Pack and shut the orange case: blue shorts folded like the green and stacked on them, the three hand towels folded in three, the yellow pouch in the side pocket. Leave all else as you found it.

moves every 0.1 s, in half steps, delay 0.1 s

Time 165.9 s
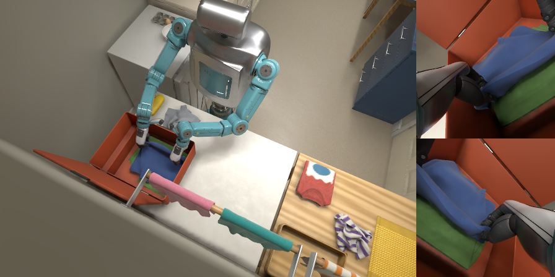C566 R421801376505599509457510410003t512536625i522551626m506556627e430766464 L465801355505599509543490590003t514467625i522450626m504449626e543768391

R505522513511500497500 L507522510510500495500
R503522508508500497500 L506522508507500496500
R502522507506500497500 L504522507506500497500
R500514506504500498500 L503514506504500498500
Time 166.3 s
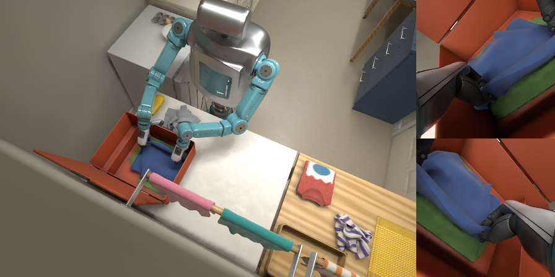C566 R422805378507599515458516411003t512536625i522551626m506556627e431767464 L466805357507599514543484589003t514467625i522450626m504449626e543769392

hold
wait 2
Rt506530487i498482492m499488494 L501502499t504469488i497518492m501508495
Rt505511495i499499498m498501497 Lt502488495i499499499m500495498
R499500499t504489499i500516501m498515499 L500500497t501510499i500481500m500483499
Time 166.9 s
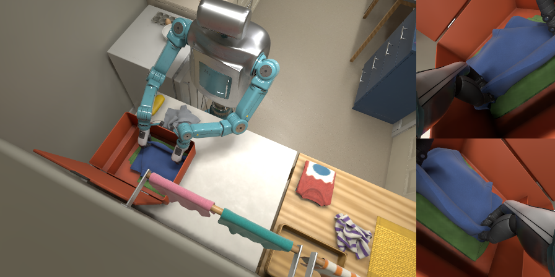C566 R422806378508599515458517411003t511536625i520552626m506556627e431767464 L466806357507599515543483589003t514467625i522449626m504448626e543769392

Rt504481500i501524500m498519500 Lt501518500i499477500m500479500
R499498499t503478500i501524499m499519499 Lt500520500i499479499m501482500
Rt501486500i500515498m500510499 L497498500t500513500i499486499m501487500
R500498497t500495499i500505499 Lt500503500i500495499m500494500
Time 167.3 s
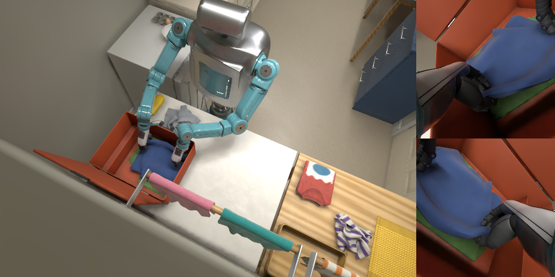C566 R422806378507598516458517411043t515518625i521575626m504576625e431767464 L467806356507599515543483589041t515483625i521426626m504427625e542768392

R500498497 L499498499m500498500
R500498497t500501500m500499500 L499500499
R500498497i500499500 L499498499
R500494497 L499494499
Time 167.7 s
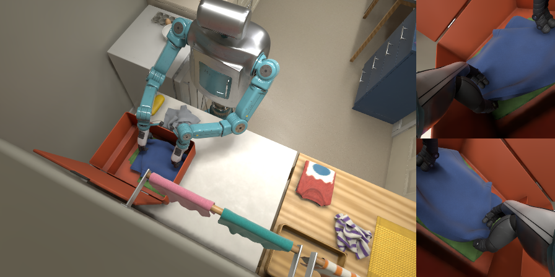C566 R422805378507598516458517411047t515516624i521578625m504577625e431766463 L466805356507599515543483589046t515484625i521423625m504423625e542768391

R500490497t500503500i500499500 L499490499
R499488499t500507500i500496500m500499500 L497488497
R499488499t499500500i500500501m500500501 L497488497
R499490499t500498500i500501500 L500488497
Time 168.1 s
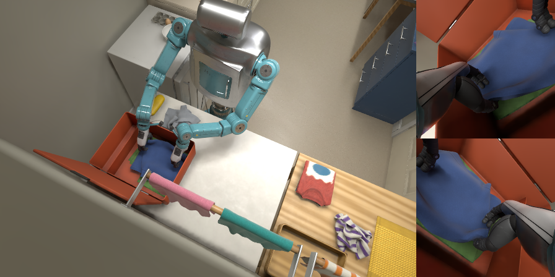C566 R421803377507598516458517411041t515520624i521575625m504576625e430765462 L466803356507599515543483589046t515484625i521423625m504423625e541767391

R500488497m500501500 L500486497
R501478499 L501478499
R501466501496500502500 L501468501497500500500
R500460503 L500462503496500502500
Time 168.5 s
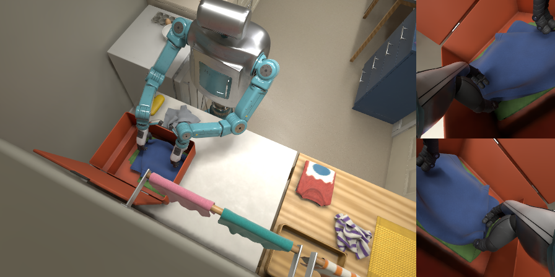C566 R422800377507599515458517411045t515517624i521577625m504577625e430765462 L466799355507599515543483589046t515484625i521423625m504423625e541766390

R500462503496500502500 L500460503496500502500e501490487
R501462501496500502500 L500460503496500502500e505484480
R500462503496500502500 L501462501496500502500e508480474
R500460503496500502500 L501462501496500502500e508478471
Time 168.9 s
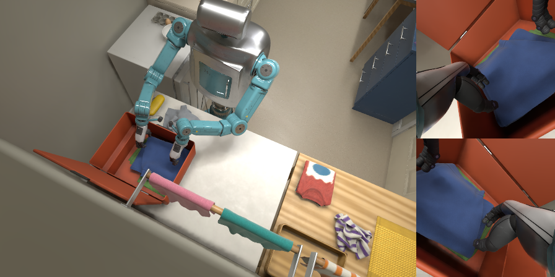C566 R422792377506599512458513410046t515517624i521577625m504577625e428763462 L466791356506599512543487589046t515484625i521423625m504423625e542764386

R499458501496500502500 L500458500496500502500e507474469
R498442496494500503500 L498442496494500503500e503462462
R497426492494500503500 L496426493494500503500e500446456
R497416492494500503500 L497416492494500503500e497436453
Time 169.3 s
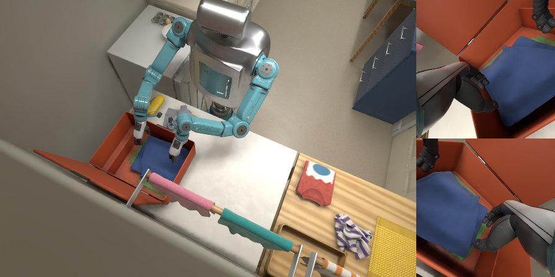C566 R421781377504600508457509410046t515517624i521577625m504577625e426760460 L466781355504600508543491590046t515484625i521423625m504423625e542756379

R495416490494500503500 L495414490494500503500e497432456
R495416490494500503500 L495416490494500503500e497428459
R495416490494500503500 L494416489494500503500e496424463
R495416490493500504500 L495416490494500503500e497422468
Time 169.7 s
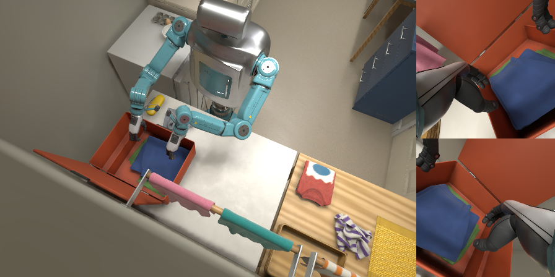C566 R420763375502600504457504410046t515517624i521577625m504577625e424752455 L465763353502600503543496590046t515484625i521423625m504423625e542741370

R495422490494500503500 L495420490494500503500e501424473
R498450493496500502500 L497448494e501450484
R500480497
L500500500
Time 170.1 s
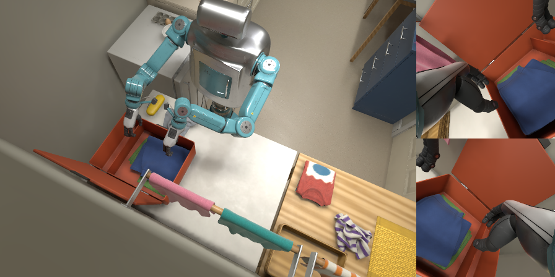C566 R420751373500600500457500410046t515517624i521577625m504577625e423747451 L464750352500600500543500590046t515484625i521423625m504423625e542731367

hold
hold
B500504502
B500515507
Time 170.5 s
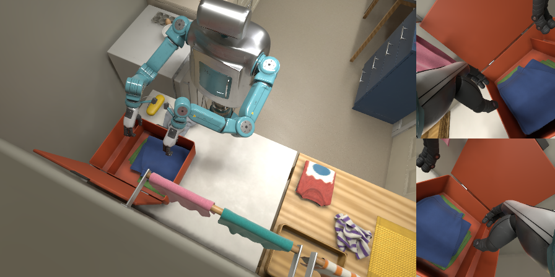C566 R420750373500600500457500410046t515517624i521577625m504577625e423747451 L464750352501600500543500590046t515484625i521423625m504423625e542731366

B500530513
B500543519
B500552523
B500557524
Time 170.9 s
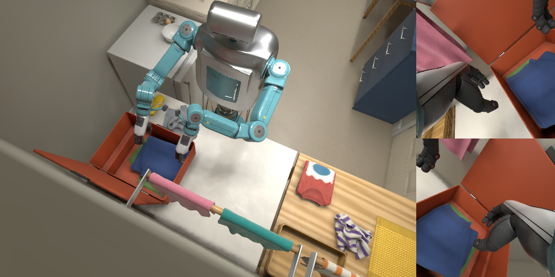C566 R440750358500600500462500407046t515517624i521577625m504577625e439747436 L486750339500600500538500592046t515484625i521423625m504423625e562731358

B500555524
B499548521
B499537517
B500523510
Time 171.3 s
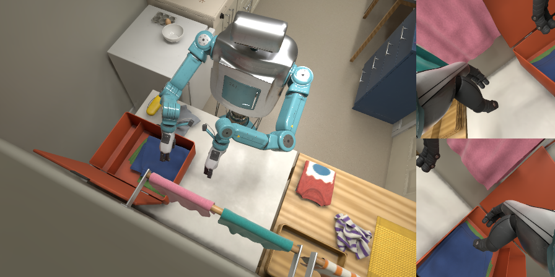C566 R467750341500600500468500405046t515517624i521577625m504577625e460747419 L513750325500600500532500595046t515484625i521423625m504423625e588731349

hold
hold
hold
hold
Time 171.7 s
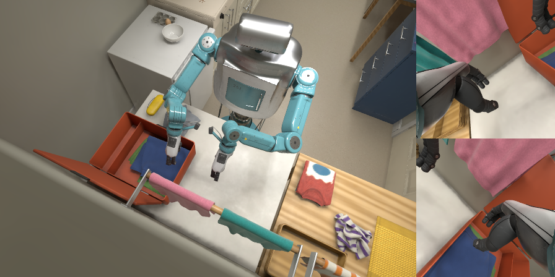C566 R468751340500600500468500405046t515517624i521577625m504577625e462747418 L515750325500600500532500595046t515484625i521423625m504423625e590731349

hold
hold
hold
hold
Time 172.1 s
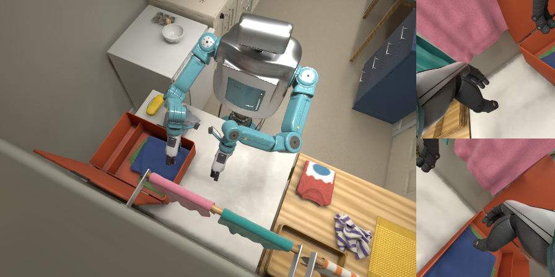C566 R468750340500600500468500405046t515517624i521577625m504577625e462747418 L515750324500600500532500595046t515484625i521423625m504423625e591731349

hold
R506492497492494509500t500496500i500504500m500504500 L505492494486508500500t500503499i500496500m500496500
R508486494481486518500t500490500i500510500m500510500 L509486487473516499500t500509499i500491500m500491500
R511482494477484522500t500485500i500515500m500515500 L515482484467518500500t500514500i500486500m500486500
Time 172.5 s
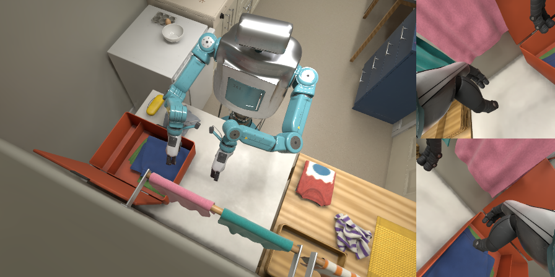C566 R469749339494600494473492404053t515513624i521581625m504581625e462748419 L516749323500600491537509593052t515486624i521419625m504420625e593731348

R512482493477484522500t500486500i500513500m500513500 L514482483468518503500t500514500i500486500m500486500
R511482491475484521500i500508500 L514484483468520503500
R510484493475484521500 L514484483467520500500t500505500i500496500
R511486494477484522500 L514484483467518500500
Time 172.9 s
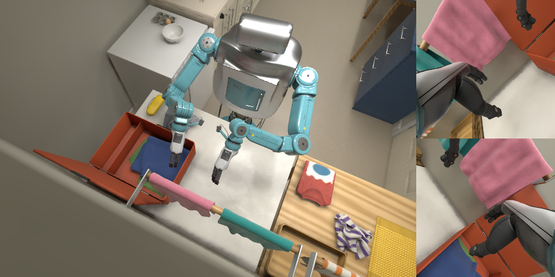C566 R471745337481595475487473405079t515500624i521594625m504594625e460751423 L519745318497595468549530582079t515500624i521406625m504406625e602731346

R510484493477484522500m500501500 L514484483467518500500
R510484493477484522500 L516486482467520500500
R510484493477482522500 L516484482466520501500
R510486493475482521500 L515484481468518503500
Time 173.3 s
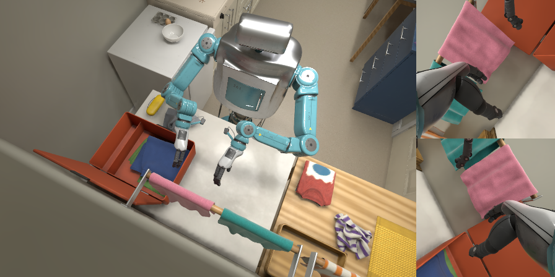C566 R473741334470585457504456410080t515499624i521594625m504594625e458754428 L522741314490584447559548565080t515501624i521406625m504406625e611732345

R508484491475484521500 L515486481468518503500e550498500
R510486493477484522500 L515486481467520500500
R508486491477484522500 L515486481467520500500
R508486491477484522500 L515486481466520501500
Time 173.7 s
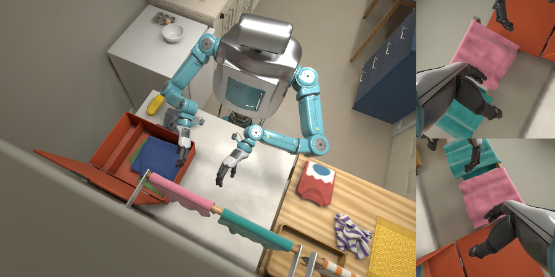C566 R474738332464571440522444420080t515499624i521594625m504594625e456756433 L524737309482570431566561544080t515501624i521406625m504406625e622732345

R507486493475484521500 L515488481466518501500
R504492493474484522500 L507490487467518500500
R503498491475484523500 L498496493469518501500
R500502492477484522500 L493498496468520503500
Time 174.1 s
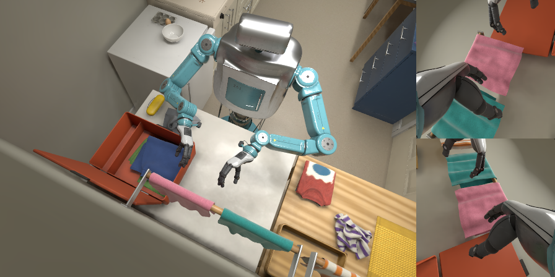C566 R475735330461553424540436435080t515499624i521594625m504594625e454759438 L525735306471552419570569519080t515501624i521406625m504406625e630734347

R500502492477484522500 L496500496466520501500
R500502492477484522500 L496498496466520501500
R501500490475484521500 L494498495466518501500e515516511
R501502490475482521500 L493498496467518500500e512520511
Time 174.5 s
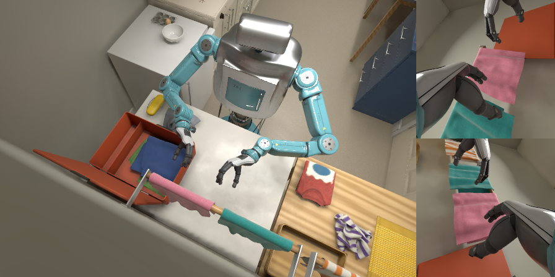C566 R476734327464533413557434451080t515499624i521594625m504594625e453761443 L524734305459531414570571492080t515501624i521406625m504406625e634738350

R500502492477482522500 L493498496467520500500e509528514
R500502492477484522500 L494500495466520501500e503540517
R498500490477484522500 L494498495468518503500e498546520
R498502490478486521500 L494500495469518501500e494542519
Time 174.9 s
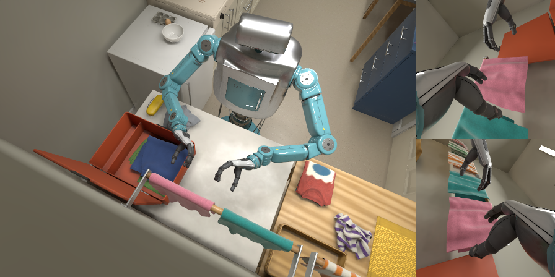C566 R476734325472513405572437470080t515499624i521594625m504594625e453761445 L522732304447511416567566467080t515501624i521406625m504406625e635745353

R498500490479486519500 L496498493472516501500e493522510
R501500490481486518500 L496500493472514501500
R501500490479484519500 L493500493469516501500
R498502490477484522500 L493498493467520500500
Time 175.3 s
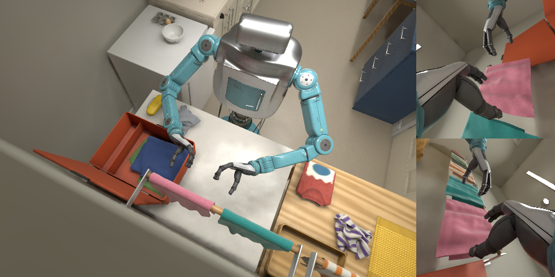C566 R476733323481495402582445487080t515499624i521594625m504594625e454761443 L520732303438493422562557446080t515501624i521406625m504406625e633745352

R497502489475484521500 L493496493467520500500
R498500490481488518500 L494498497473516499500
hold
hold
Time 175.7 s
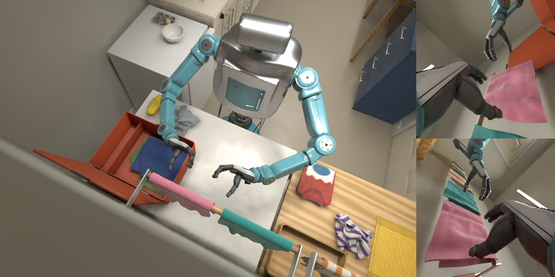C566 R476733321491480402589454501080t515499624i521594625m504594625e455760439 L519731302430480431555546431080t515501624i521406625m504406625e631737348

hold
L500498500
R500502500 L500502500
R500512500e504516498 L499512499e500504494
R499530499e503536497 L499530499e501514490
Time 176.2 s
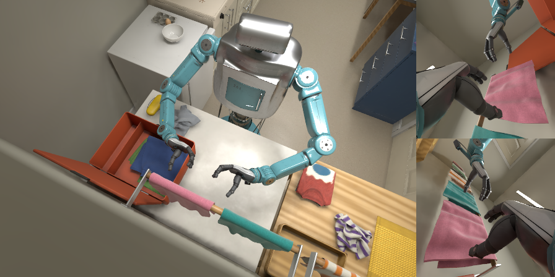C566 R476733322491480402589454501080t515499624i521594625m504594625e455761439 L519731302430480431555546431080t515501624i521406625m504406625e630737348

R500548497e500552497 L500546497e501530487
R500554497e500556497 L500554497e502540489
R500552500e501556499 L501552499e501542490
R499544501e499552499 L501544501500502500500e504540490
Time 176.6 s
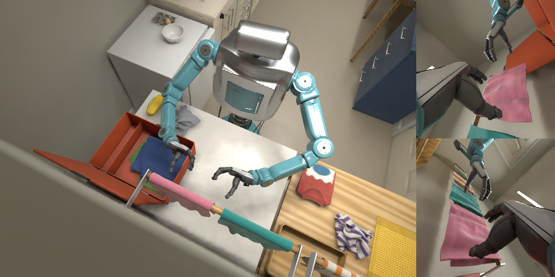C566 R476743321491481402589454501080t515499624i521594625m504594625e455772439 L519741302430481431556546431080t515501624i521406625m504406625e631745346

R500528503e491546497 L500528503e507536490
Re490528499 Le507522493
R501498501
hold
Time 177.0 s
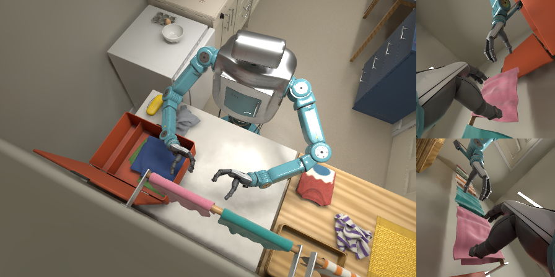C566 R476748321491481402589454501080t515499624i521594625m504594625e454778438 L519746302430481432555546430080t515501624i521406625m504406625e632750344

L501500501
hold
hold
Lt502485500
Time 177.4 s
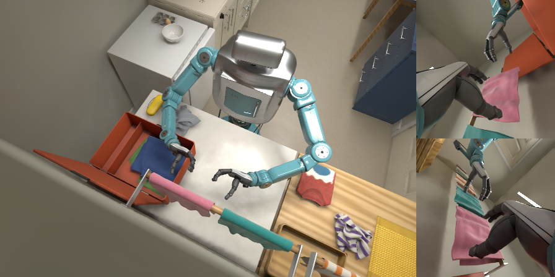C566 R476748322491481402589454501080t515499624i521594625m504594625e454778439 L519746302430481432555546430080t515501624i521406625m504406625e632749344

Lt503474501
hold
Lt502481500
Lt502483499
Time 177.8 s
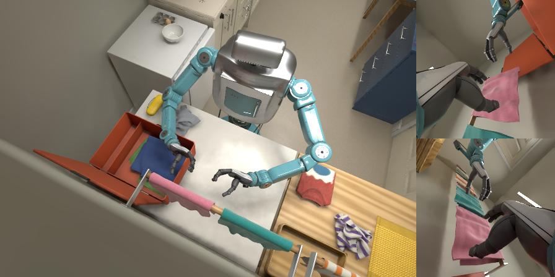C566 R476748322491481402589454501080t515499624i521594625m504594625e454778439 L519746302430481432555546430057t518478625i521406625m504406625e632749344

hold
hold
Lt500497500
hold
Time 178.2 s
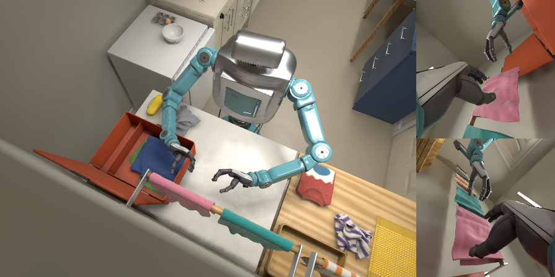C566 R476748322491481402589454501080t515499624i521594625m504594625e454778439 L519746302430481432555546430043t519464625i521406625m504406625e632749344

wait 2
Rt501509500
Rt503524500
Rt502523501
Rt502519501
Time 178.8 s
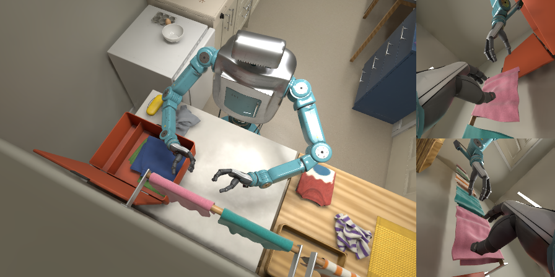C566 R476748322491481402589454501062t517517625i521594625m504594625e454778439 L519746302430481432555546430043t519464625i521406625m504406625e632749344

Rt502517500
Rt502515499
hold
hold
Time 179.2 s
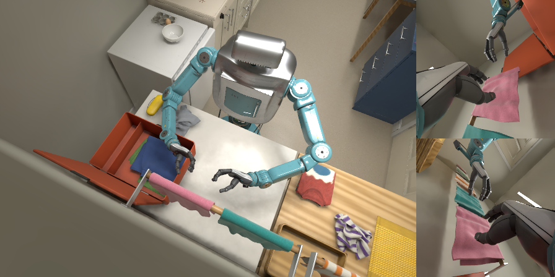C566 R476748322491481402589454501045t519535625i521594625m504594625e454778439 L519746302430481432555546430043t519464625i521406625m504406625e632749344

hold
R482500484 L498502476
R466502469 L497502451
R456502459 L497502439
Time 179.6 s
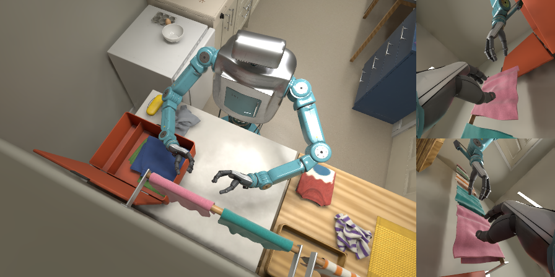C566 R473748319491480402589454501043t520537624i521594625m504594625e454777436 L519746298430481432555546430043t519464625i521406625m504406625e629748343

R458502460500498500500t500499500 L497502439
R456500462 L498500441500498500500
R459502462 L497500442
R469502466 L491500454
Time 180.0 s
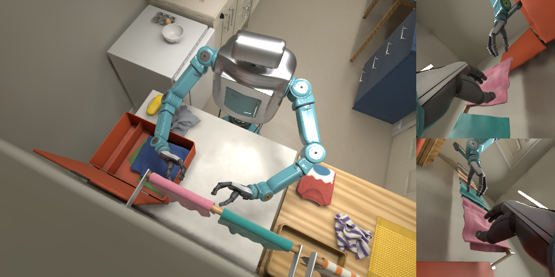C566 R464748310492480402589454502044t520536624i521594625m504594625e455771427 L518746285430480431555546430043t519464625i521406625m504406625e621746341

R482500469 L488500466
R488498472 L486500474
R489498473 L486498474
R488500472 L486498474
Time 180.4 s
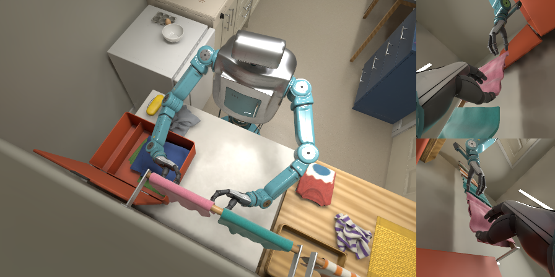C566 R461748304492480402589454502044t520536624i521594625m504594625e458767420 L515746279430480431555546430043t519464625i521406625m504406625e613745341

R488500472 L486500474
R488498472 L486500474
R491498472 L486498474
R499496480500500500500 L487496485497500500500
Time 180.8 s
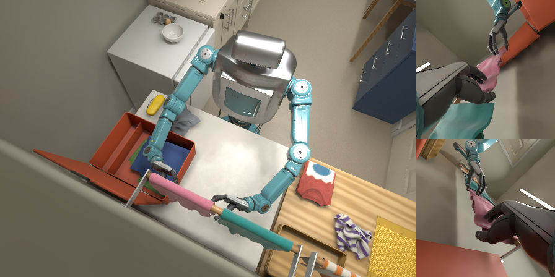C566 R458748299492480402589454502044t520536624i521594625m504594625e461760412 L513746273430480431555546431043t519464625i521406625m504406625e604745341

R508494488500498500500 L487494499497502500500
R513492495497496500500 L486492506499504501500
R513492495497496500500 L486492506499504501500
R514492494499496501500 L486494506499504501500
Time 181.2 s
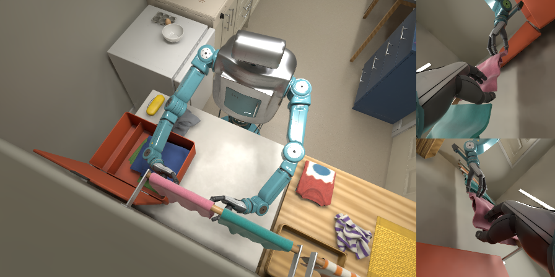C566 R460746297494479403589454505044t520536624i521594625m504594625e464757409 L510744274428479433553545428043t519464625i521406625m504406625e599745342

R514492494499496501500 L488492507499504501500
R514492494497496500500 L488492507497504500500
R514492497497496500500 L489492509497504500500
R514494505496492502500 L496494513496508502500
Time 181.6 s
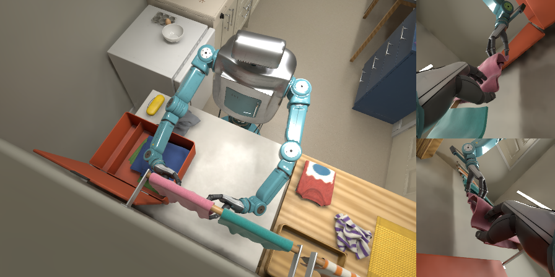C566 R464744296497477403589455508044t520536624i521594625m504594625e466755406 L507743275427477436551544426043t519464625i521406625m504406625e597744342

R512498517494488503500 L502496521494512503500
R512498522494488503500 L508498524494512503500
R512498522494488503500 L509498525494512503500
R515498522493488504500 L509498525493512504500
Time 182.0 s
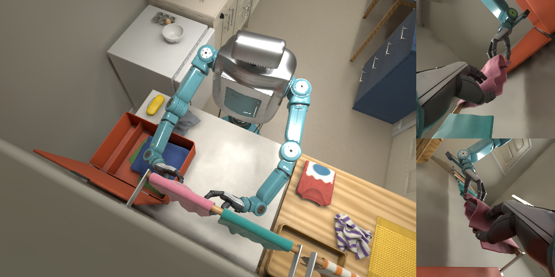C566 R466744300505473404589457517044t520536624i521594625m504594625e465756407 L508742280422474443544542421043t519464625i521406625m504406625e598744342

R513496521493488504500 L508498524492512503500
R512498522494486503500 L508498524493514502500
R512498522493486502500 L508496524494514503500
R514496524492488503500 L508498524493512504500
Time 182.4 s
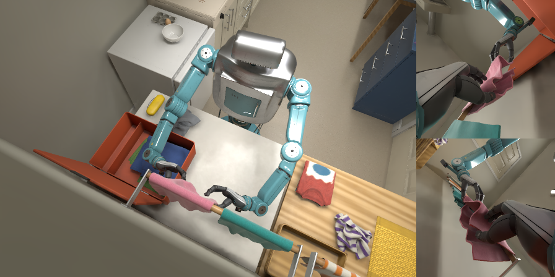C566 R470743304515469406588460527044t520536624i521594625m504594625e464756408 L510741286418469452535539415043t519464625i521406625m504406625e598744342

R513496521494488503500 L509498522494512503500
R507498512496492502500 L505498515496508502500
hold
R501500501
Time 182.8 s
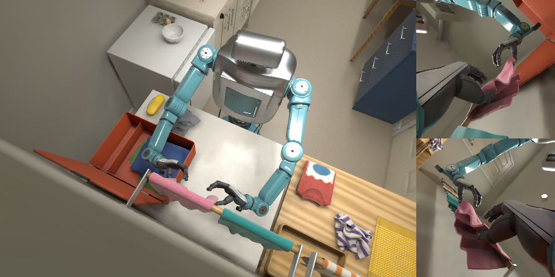C566 R472743307521466408587463533044t520536624i521594625m504594625e464756408 L511741289416466458530537412043t519464625i521406625m504406625e599744342

hold
L500500500
hold
hold
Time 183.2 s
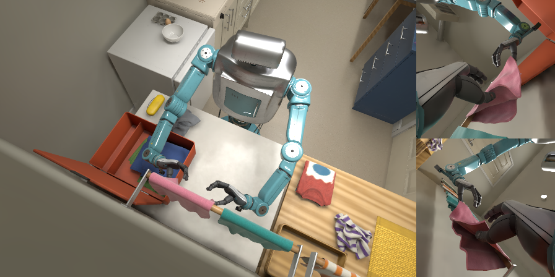C566 R472743307521466408587462533044t520536624i521594625m504594625e464756408 L511741289416466458530537412043t519464625i521406625m504406625e599744342

hold
hold
hold
hold
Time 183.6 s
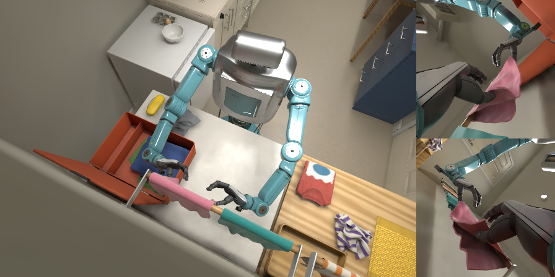C566 R472743307521466408587463533044t520536624i521594625m504594625e464756408 L511741289416466458530537412043t519464625i521406625m504406625e599744342

hold
hold
hold
hold
hold
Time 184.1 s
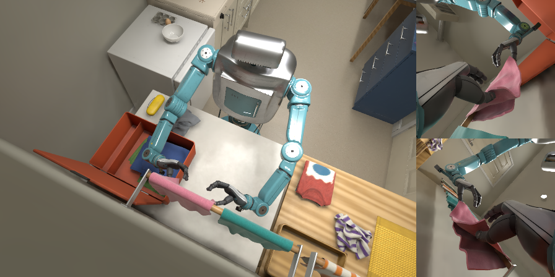C566 R472743307521466408587463533044t520536624i521594625m504594625e464756408 L511741289416466458530537412043t519464625i521406625m504406625e599744342

hold
hold
hold
hold
hold
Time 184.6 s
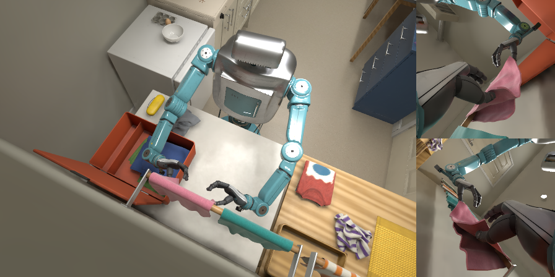C566 R472743307521466408587463533044t520536624i521594625m504594625e464756408 L511741289416466458530537412043t519464625i521406625m504406625e599744342

hold
hold
hold
hold
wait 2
